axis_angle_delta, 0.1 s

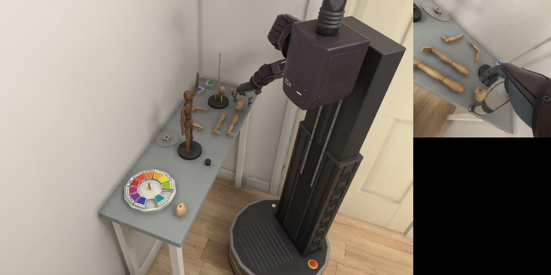R 76 -383 89, -1 0 -100, 64 -77 -1, 53, tips 13 6 105, 20 72 106, 5 72 105, -8 34 55, -18 33 50. Base. Camera 704 696 1042, -28 -67 -69, -92 38 0

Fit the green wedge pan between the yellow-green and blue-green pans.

position: -1.9 -5.5 0.3; rotation: 0.09 -0.11 0.99 4.1; gripper: 5.4; thumb: 0.0 0.0 0.0; index: 0.0 0.0 0.0; middle: 0.0 0.0 0.0; little: 0.1 0.0 0.0
base: 0.0 0.0 0.0
